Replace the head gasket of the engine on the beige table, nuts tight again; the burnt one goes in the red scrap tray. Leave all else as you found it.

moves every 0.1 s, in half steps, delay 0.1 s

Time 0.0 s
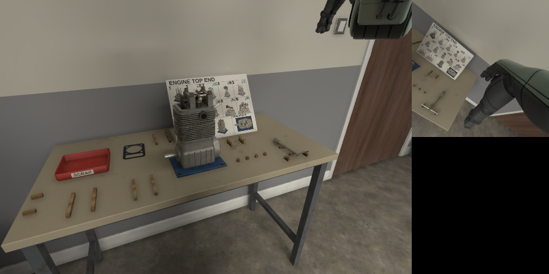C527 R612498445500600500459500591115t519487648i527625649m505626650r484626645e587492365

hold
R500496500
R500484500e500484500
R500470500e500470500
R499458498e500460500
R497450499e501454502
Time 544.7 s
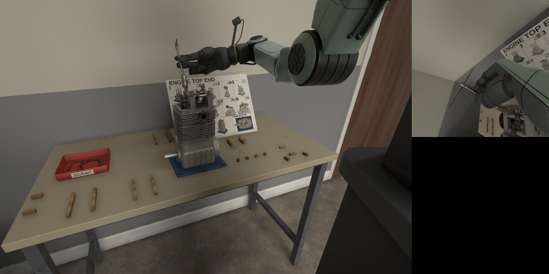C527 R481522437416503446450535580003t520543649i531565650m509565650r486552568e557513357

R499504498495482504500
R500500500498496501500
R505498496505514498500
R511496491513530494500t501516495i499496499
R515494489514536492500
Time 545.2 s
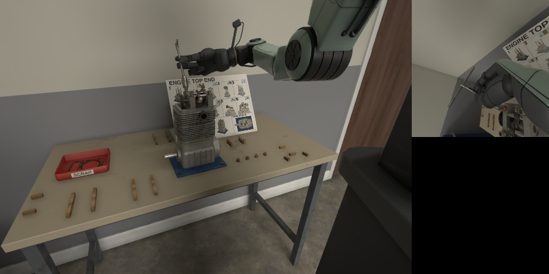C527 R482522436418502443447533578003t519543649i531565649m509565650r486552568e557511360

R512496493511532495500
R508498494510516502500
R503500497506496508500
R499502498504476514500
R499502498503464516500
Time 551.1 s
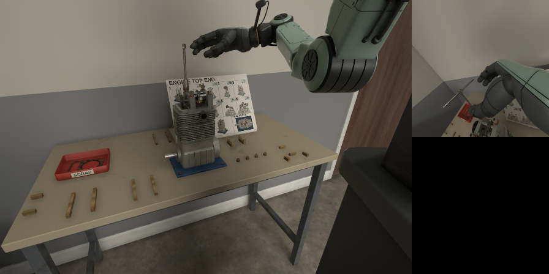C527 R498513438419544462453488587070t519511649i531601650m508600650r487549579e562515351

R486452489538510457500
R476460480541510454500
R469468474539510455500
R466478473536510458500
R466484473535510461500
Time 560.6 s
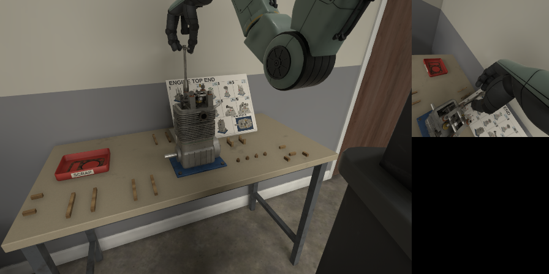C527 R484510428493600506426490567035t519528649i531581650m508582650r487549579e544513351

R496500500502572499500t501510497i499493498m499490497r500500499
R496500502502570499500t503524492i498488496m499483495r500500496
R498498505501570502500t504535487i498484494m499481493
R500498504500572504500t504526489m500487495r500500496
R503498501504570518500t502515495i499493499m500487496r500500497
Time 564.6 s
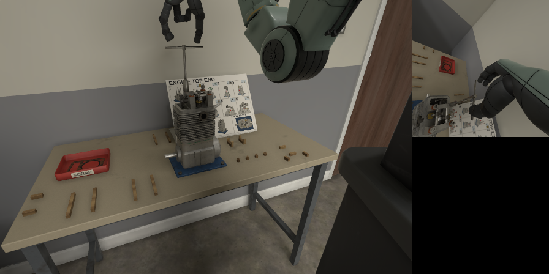C527 R484503427493596526402489516069t519512649i530600650m508600650r487548579e544511357

R511508495542440506500
R513508499539442509500
R511510500533450510500
R506516499521464508500
R503522501509480505500
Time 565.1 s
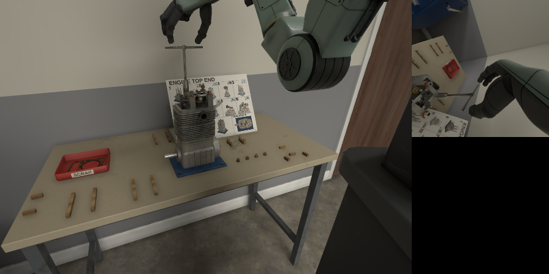C527 R486504426466579551410489457069t519512649i530600650m508600650r487548579e552514352

R501526502503492501500
R500526500
R500520500
R500514500
hold
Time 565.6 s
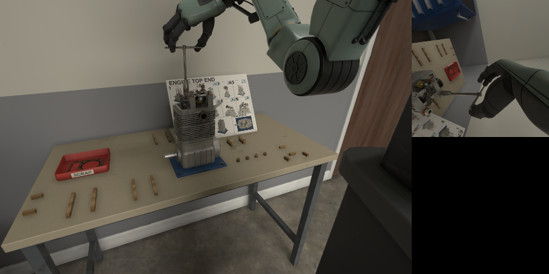C527 R486510427460576551415489449069t519512649i530600650m508600650r487548579e553516349

hold
Rt502500500
hold
Rt502501500
Rt502501500
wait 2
R496498500484526494500t503501500
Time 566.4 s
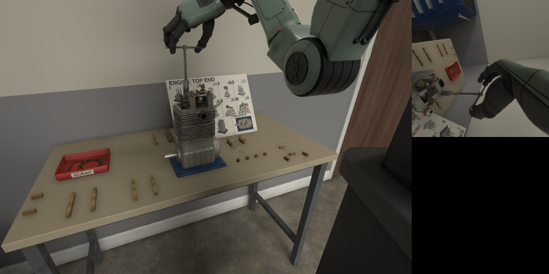C527 R486511426460576551415490449069t519512648i530600650m508600650r487548579e553516349

R491494500469550489500
R487494501465558489500
R488492503460562493500t503500501
R492492506457562497500
R494494507457562501500t504501501
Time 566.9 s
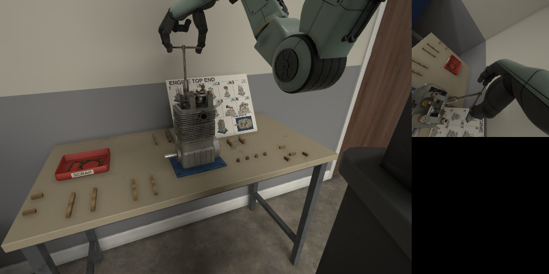C527 R484510427488593536401489497071t518510649i530600650m508601650r487548579e549514351

R497494508456566508500
R497496508462568512500t502503500i500499500m500498500
R498500505473570512500t502508499i500496500m500495499r500500498
R499502503484570509500t503515499i500493500m499492499r500500496
R498502501493570503500t504519499i500493500m498490499
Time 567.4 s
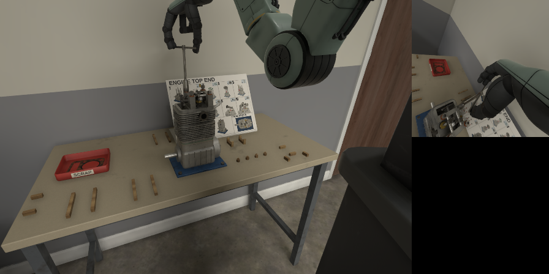C527 R484509427492599508420489558069t515512648i530598650m510602649r487548578e545513353

R496502502497568499500t505513500i500497500m498492500r500500496
R496504502499564498500t506506500i500502500m498494500r500500497
R497504503499562498500t507501500i500504500m498495500r500500497
R500504504499560498500t507500500i500504500m498496500r500501497
R499504503499550498500t508499500i500503500m498497500
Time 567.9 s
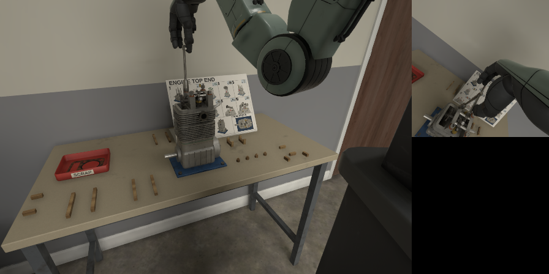C527 R483509428495599510465489593063t512517648i530596650m510602649r487548573e540514347

R501504502499534498500t508499501i500503500r500502499
R503504501497524499500t509499501r500501502
R503504501497522499500t509499501r500500503
R503504501497524499500t509499501m497498501r500499504
R503504501497524499500m497499501r500499503
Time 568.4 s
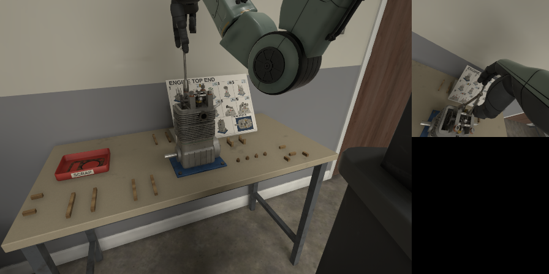C527 R483509428498599511488488599067t510514648i530599650m511601649r487550573e536513346

R502504499497518499500t509499501i500501500
Rr500500502
Rt510498501
hold
Rr500499501
R504506500497494499500t510510501i500490500m496490500
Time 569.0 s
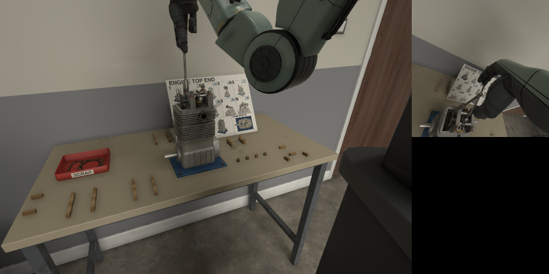C527 R483509428499599512495488599067t509514648i530600650m512602649r487549577e534513346

R505506498497468499500t511523498i500484499m496484498r500500498
R505494498496464502500t511536493i499479497m497478496r500500496
R504476500497482503500t509537491i499482497m498478495
R513470505495496513500t508530491i499485497m498479495r500500497
R532476512489502531500t507521494i499488498m497479495r500501497
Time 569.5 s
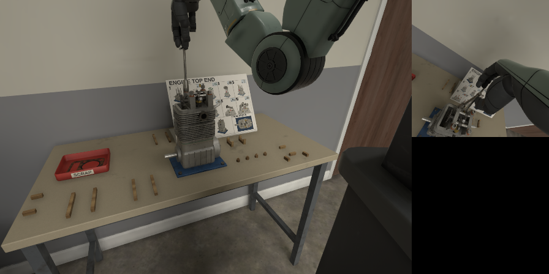C527 R483507428497599510473490596024t515540644i530578647m510589649r487549574e538513347

R545490513484500544500t502511497i499489498m499488498r500501497
R550498515483498547500t498476510i502511504m501509506r500500503
R533500510489498529500t498479509i502508504m501509506r500499508
R510500502t498481507i501506503m501506505r500499507
Rm500499501r500500505
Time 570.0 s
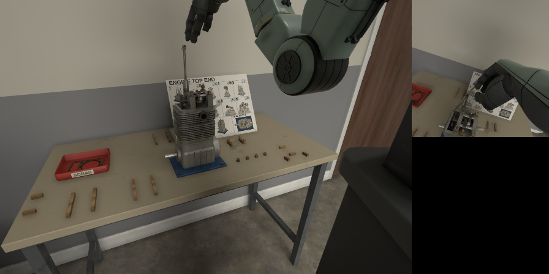C527 R492504431465594498474492596016t520542647i531577650m508577649r487549575e548515349

R495500498i500498500m500498500
Rr500500501
R495498498502500495500
R482500495505502487500
R494504501500500500500
